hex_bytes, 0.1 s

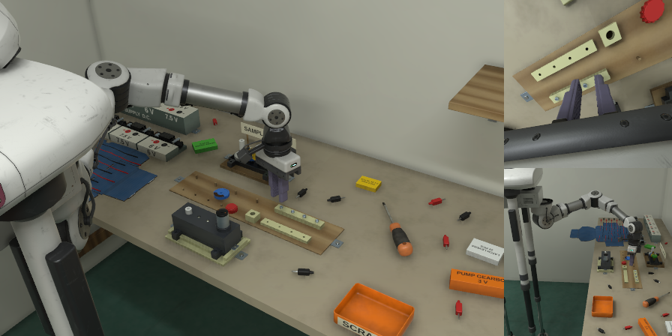R 15 810 1122, 0 100 -2, -62 2 78, 20. Camera 892, -3 55 84, 100 6 0

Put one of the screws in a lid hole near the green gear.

7977D68418067FB730D09
